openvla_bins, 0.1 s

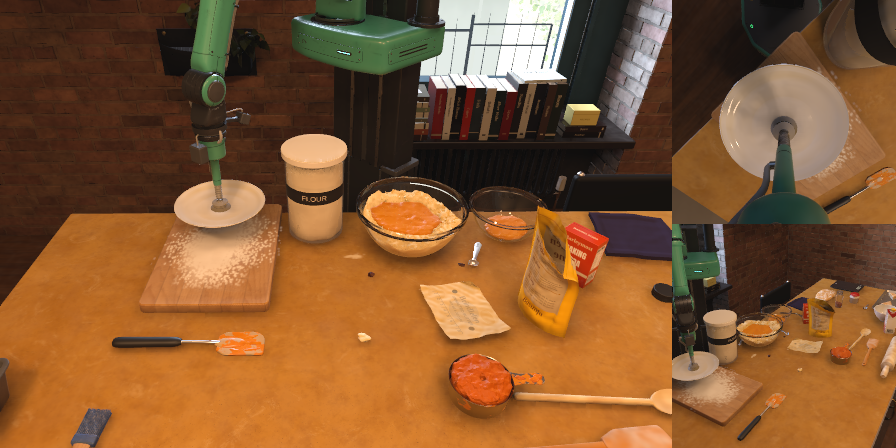R -258 -38 1122, -1 83 56, 81 33 -48, 0. Camera 687, 0 -83 -57

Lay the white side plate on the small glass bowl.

129 128 126 128 127 128 0
